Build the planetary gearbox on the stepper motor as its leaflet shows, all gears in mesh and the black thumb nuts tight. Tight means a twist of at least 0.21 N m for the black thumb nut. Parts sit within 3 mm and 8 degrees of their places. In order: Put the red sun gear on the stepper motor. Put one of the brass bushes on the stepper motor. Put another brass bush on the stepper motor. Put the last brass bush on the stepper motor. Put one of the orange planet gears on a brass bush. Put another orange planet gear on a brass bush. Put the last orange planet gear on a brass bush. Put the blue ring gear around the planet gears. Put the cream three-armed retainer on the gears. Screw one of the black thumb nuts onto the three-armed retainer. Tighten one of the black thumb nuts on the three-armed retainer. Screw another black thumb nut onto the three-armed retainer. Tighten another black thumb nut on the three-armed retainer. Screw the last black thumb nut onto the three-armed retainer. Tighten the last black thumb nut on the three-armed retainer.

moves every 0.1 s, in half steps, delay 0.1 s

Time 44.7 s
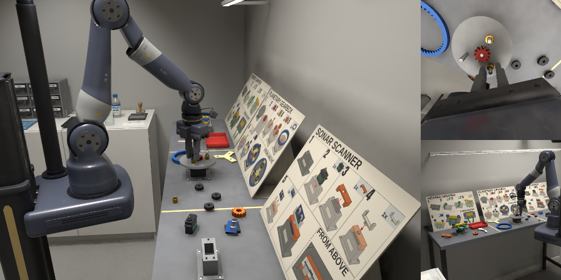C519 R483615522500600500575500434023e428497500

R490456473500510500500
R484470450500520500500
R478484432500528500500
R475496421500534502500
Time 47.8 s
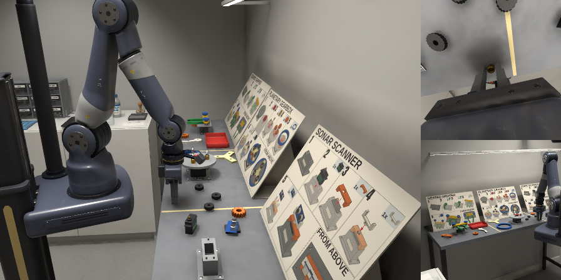C519 R470635481500600500509500400023e437499486

hold
hold
hold
hold
R500476500
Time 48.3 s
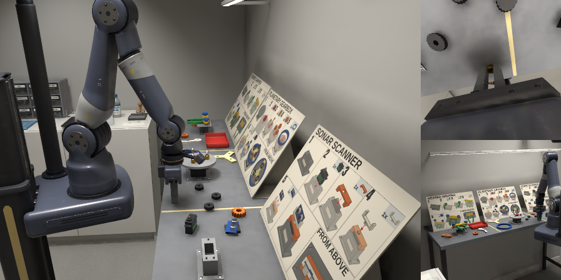C519 R470635481500600500509500400014e437499486

R500452502500502500500
R501428513500514500500
R506416526500524502500
R509416544500530502500
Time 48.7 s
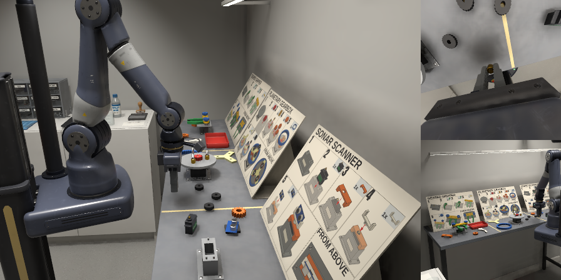C519 R470624483501600500502500400014e425496488

R513424561502536500500
R517440577502538500500
R519456585500536500500
R521470594500536500500
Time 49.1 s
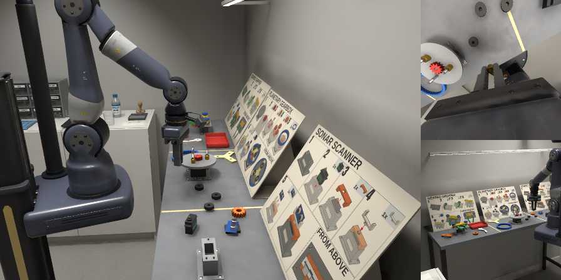C519 R474608498500600499476500403014e411493491

R519482596502536500500
R520490598502536500500
R522496601502538500500
R522504599502536500500
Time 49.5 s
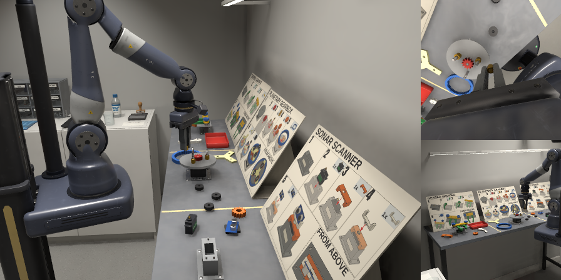C519 R478604518500600499451499413014e414494494

R519510594500534500500
R515518570500522500500
R508524541502510499500
R504520517502504499500
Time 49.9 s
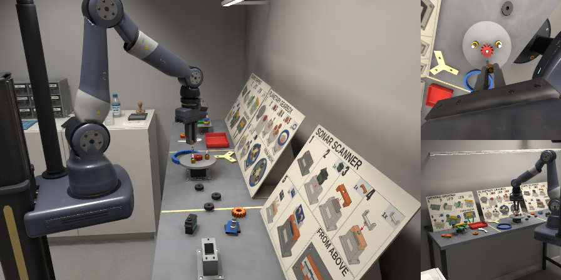C519 R481607536500600499435499424014e423496502

R501512504
R500506500
hold
hold
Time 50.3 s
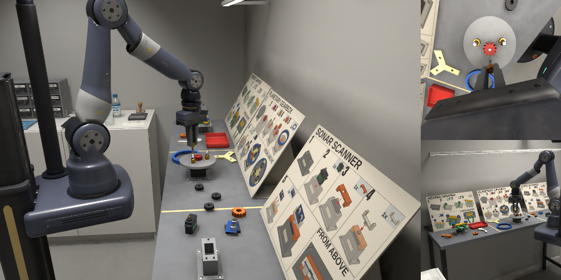C519 R481609537500600500434500425014e426497503

hold
R500500498
R500502498
R502504500
R500508500
R500510498
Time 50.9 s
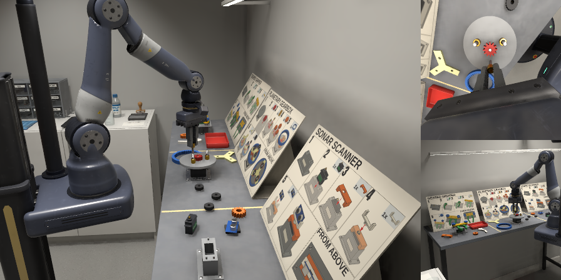C519 R482610537500600500434500425014e426497504

R500510498
R500512498
R500512498
R500510498
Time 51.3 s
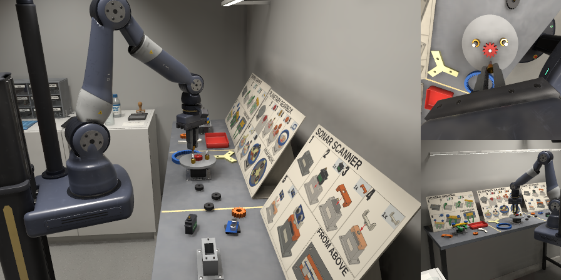C519 R482613537500600500434500425014e428497505

R500510498
R500510498
R500512498
R501512496
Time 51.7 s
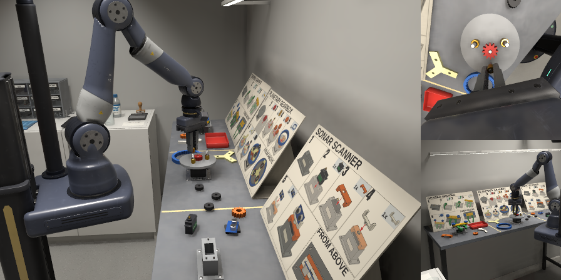C519 R482615538500600500434500425014e429498506

R501512496
R501510496
R501510496
R501512496
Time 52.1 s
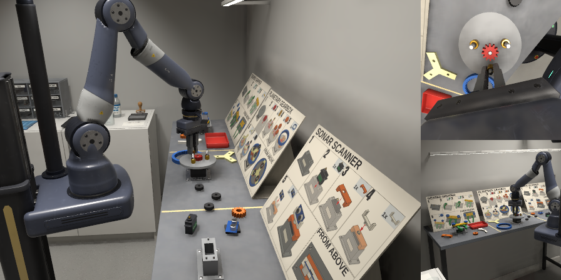C519 R482617538500600500434500425014e431498506

R501514496
R501512496
hold
hold
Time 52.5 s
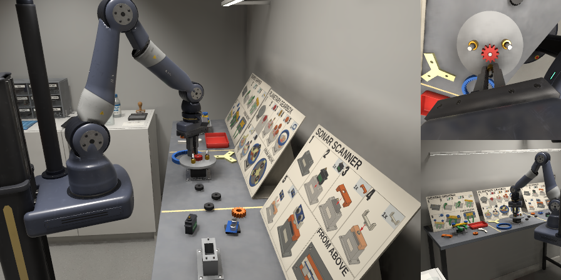C519 R482619538500600500434500425014e432499507

R500500498
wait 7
R500500498500500500510
R500500498500500500509
hold
hold
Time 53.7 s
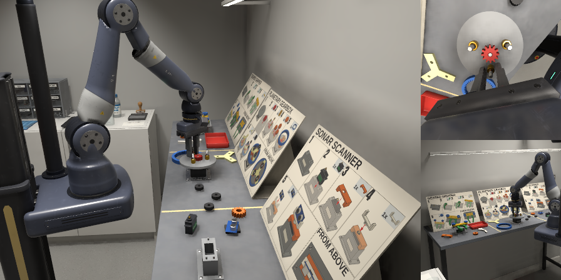C519 R482620537500600500434500425023e433499507

R498496500
R499480498
R500462498
R501448496
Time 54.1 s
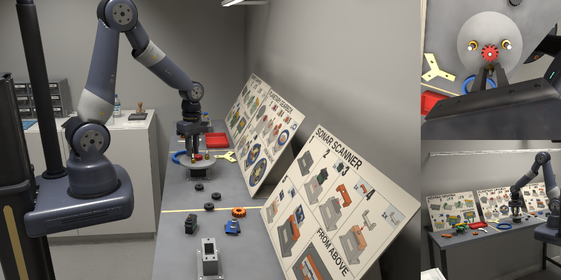C519 R482617537500600500434500425023e430498506

R502444490500500500534
R507456465
R514470436500496500500
R520486412500492500500
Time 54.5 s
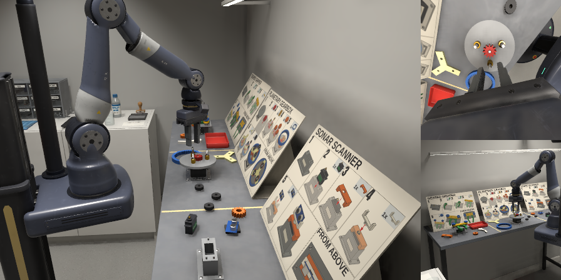C519 R482607534500600500434500425035e424496502

R524494399500490500500
R524498391500488500500
R523500392500488500500
R525500395500486500500
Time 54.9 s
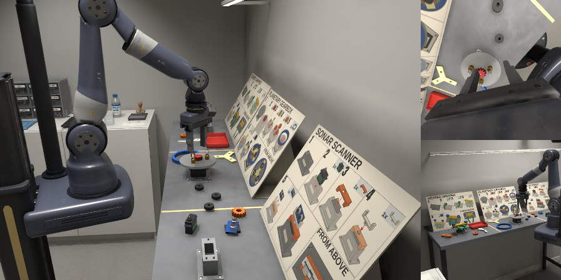C519 R487605513500600501440501420057e422495495

R525500393498484500500
R526502391498484500500
R526502391498486500500
R526500391498486500500
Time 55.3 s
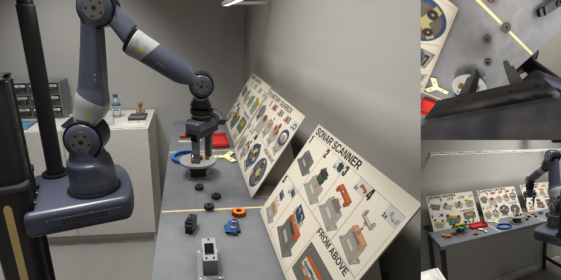C519 R493605490500600501449501414057e425496491

R525500393498486500500
R525500393498484500500
R526500391500484500500
R525500393500486500500
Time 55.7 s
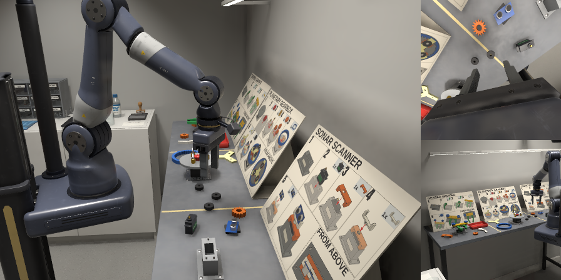C519 R498605466500600501458501409057e432498484

R526502391498486500500
R525502393498486500500
R526500391498484500500
R525500393498484500500
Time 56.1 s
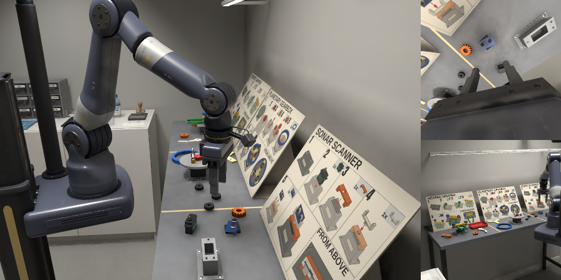C519 R504605443500600501468501405057e439502474

R526500391498486500500
R527502395498486500500
R525504395498486500500
R525512395500486500500
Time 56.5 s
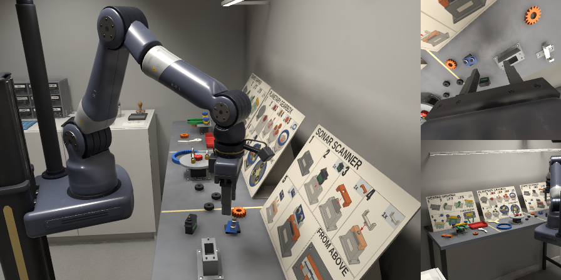C519 R509605420500600500479500402057e447509462

R524520397500486500500
R524532399498486500500
R521544408498486500500
R517564426498488500500
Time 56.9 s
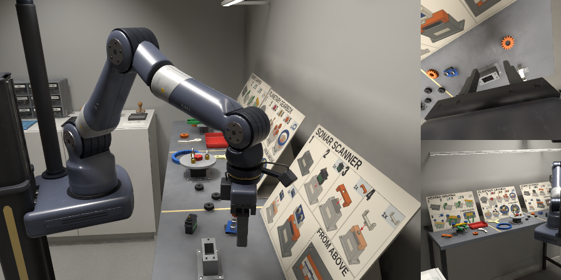C519 R515610397499600501490500400057e455521448

R512580443499492498500
R508574467499496498500
R503556488
R500534500
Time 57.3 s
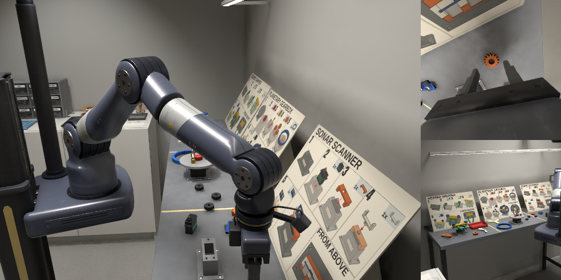C519 R518625384500600501497501400057e461535438

R500518502500500500500
R499506504
hold
hold
